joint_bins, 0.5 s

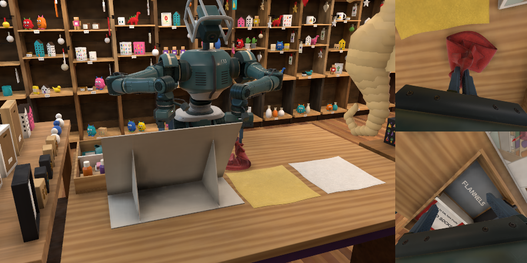R joints 83 58 -78 94 -93 97 -26, 485 -323 129, 0 1 -100, 88 -48 0, 110. L joints 86 0 -88 59 -94 90 35, 531 -37 91, 0 0 -100, -40 -92 0, 7. Torso joints 303. Base. Camera 1633 -565 560, -90 29 -33, 31 95 -1

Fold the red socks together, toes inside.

128 128 128 128 128 128 128 255 121 104 123 110 125 121 104 17 128 128 128 128
